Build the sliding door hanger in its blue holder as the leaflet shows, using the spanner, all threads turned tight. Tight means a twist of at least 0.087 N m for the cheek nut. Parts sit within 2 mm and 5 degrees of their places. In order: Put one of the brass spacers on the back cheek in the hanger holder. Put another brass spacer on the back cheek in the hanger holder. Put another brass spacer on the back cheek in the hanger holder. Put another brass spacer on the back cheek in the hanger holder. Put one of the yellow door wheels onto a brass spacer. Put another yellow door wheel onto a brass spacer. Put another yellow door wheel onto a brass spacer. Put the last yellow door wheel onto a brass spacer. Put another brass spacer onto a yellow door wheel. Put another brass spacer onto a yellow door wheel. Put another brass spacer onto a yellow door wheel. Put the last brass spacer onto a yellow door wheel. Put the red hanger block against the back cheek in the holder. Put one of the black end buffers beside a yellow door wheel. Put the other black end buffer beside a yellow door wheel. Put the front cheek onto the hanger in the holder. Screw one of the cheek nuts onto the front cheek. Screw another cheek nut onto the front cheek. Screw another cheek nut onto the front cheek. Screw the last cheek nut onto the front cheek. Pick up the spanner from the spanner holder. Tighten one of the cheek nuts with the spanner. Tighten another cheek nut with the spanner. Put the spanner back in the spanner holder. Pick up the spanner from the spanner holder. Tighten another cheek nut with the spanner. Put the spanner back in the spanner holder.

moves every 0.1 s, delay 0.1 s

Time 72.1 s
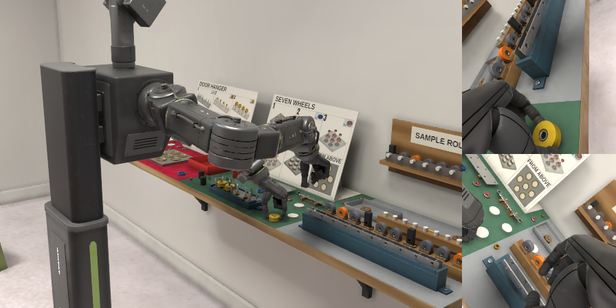C515 R559623609500600500560500580012t514522591i514557592m505536562r491534555l482533550e505572527 L538657642500600500403500524018t513484605i513444606m506464557r492466551l483467546e466606705

L485479522500490500500
L479478531500486500500m500499498r499499498l500499498
L472477541500481500500e482496534
L467476549500478500500e482484542
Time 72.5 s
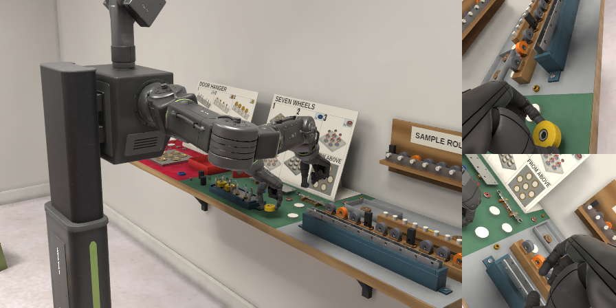C515 R559623609500600500560500580012t514522591i514557592m505536562r491534555l482533550e505572527 L534650649500600500401500514018t513484605i513444606m506463554r492466549l482466544e464605711

L464474554500476500500e483469548
L463474556500475501500e485457548
L465477552500477501500r500499499l500499499e487452543
L469483546500479501500e489455534
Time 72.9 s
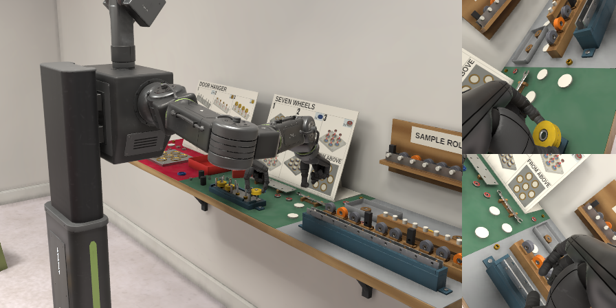C515 R559623609500600500560500580012t514522591i514557592m505536562r491534555l482533550e505572527 L525643665501600500401501490018t513484605i513444606m506463553r491466548l482466543e458598724

L477492533500485501500e492466523
L485501522500490501500e496477513
L492504512
hold
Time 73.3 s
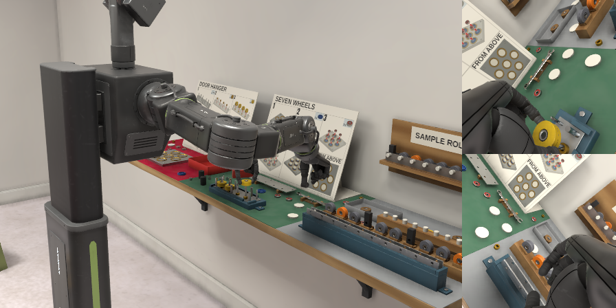C515 R558623609500600500560500580012t514522591i514557592m505536562r491534555l482533550e505572527 L518641675501600499403501474018t513484605i513444606m506463553r492465547l482465543e455587734

hold
hold
L498500500
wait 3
L499501500
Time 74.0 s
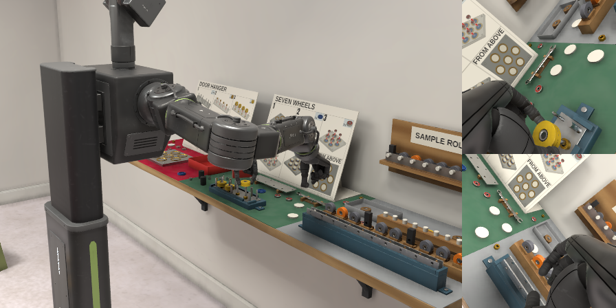C515 R559623609500600500560500580012t514522591i514557592m505536562r491534555l482533550e505572527 L518641676500600500404500473018t513484605i513444606m506463553r492465547l482465543e455586734

L500503500501500501500e504495498
L500505500e506492497
L500506500e507490497
L500510500e507490497
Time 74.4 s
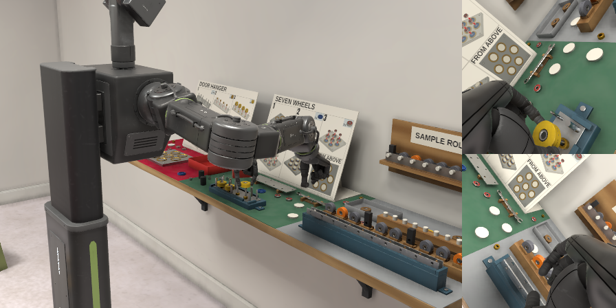C515 R559623609500600500560500580012t514522591i514557592m505536562r491534555l482533550e505572527 L518643676499600500404499473018t513484605i513444606m506463553r492465547l482465543e455585734

L499514501e507489497
L499516500e505495497
L499515500e503500497
L498514500e501504498
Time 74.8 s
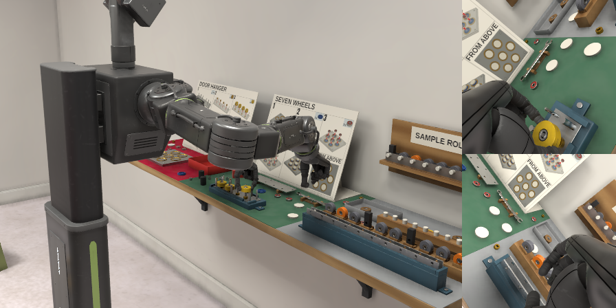C515 R559623609500600500560500580012t514522591i514557592m505536562r491534555l482533550e505572527 L518647676499600501404499473018t513484605i513444606m506463553r492465547l482465543e457582733

L498513500
Lt502489498r500499500
hold
hold
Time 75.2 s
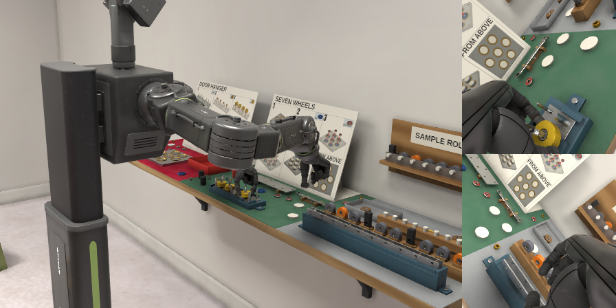C515 R559623609500600500560500580012t514522591i514557592m505536562r491534555l482533550e505572527 L518650676499600500404499473018t513484605i513443606m506463553r492464547l482465542e458583732

hold
Lt501493499i500508498
L499499500t500498500i500503500
Lt500501500i500499500
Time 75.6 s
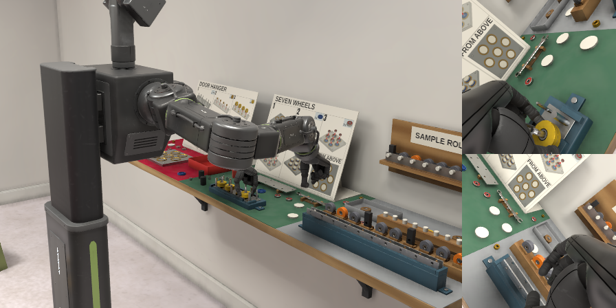C515 R559623609500600500560500580012t514522591i514557592m505536562r491534555l482533550e505572527 L518651676499600501404499473018t513484605i512443606m506463553r492464547l482465542e458583732

L499498500t500501500i501499500
L499494500t500502500i501499500
L499490500t500502500i500498500
L499481501500500499500t500505500i500494500m500500501r500501501l500501501e502483503
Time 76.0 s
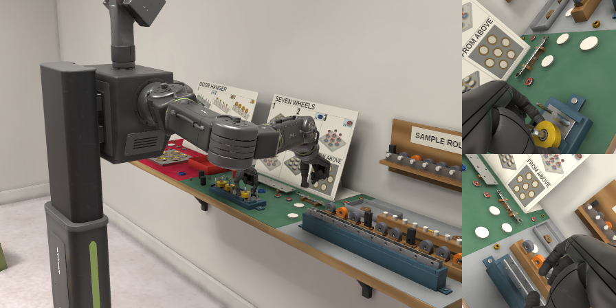C515 R559623609500600500560500580012t514522591i514557592m505536562r491534555l482533550e505572527 L518650676499600501404499473021t513486605i513441606m506463553r492464547l482465542e458583732

L499474501t500503500i500493500m500501505r500500503l501502502e505471502
L498468500t499500500m500502506r500501503l500501503e506462502
L498467500t500498500i500499500m500501506r500501506l500501503e507458499
L498472500i500500499m500500505l500501505e504466500
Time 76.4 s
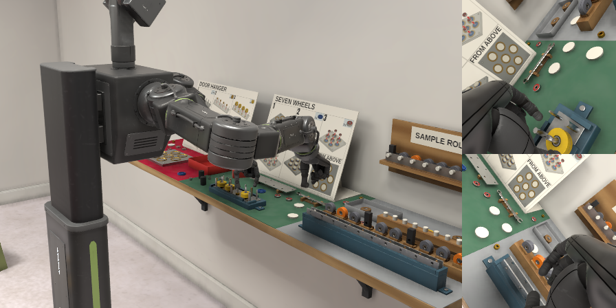C515 R559623609500600500560500580012t514522591i514557592m505536562r491534555l482533550e505572527 L518643676500600500404500473026t513488605i513434606m506464558r492465550l482467545e459577733

L499478500t500499500r500501504e503475499
L499486500499500500500r500500502
hold
Lr500500501l500500501
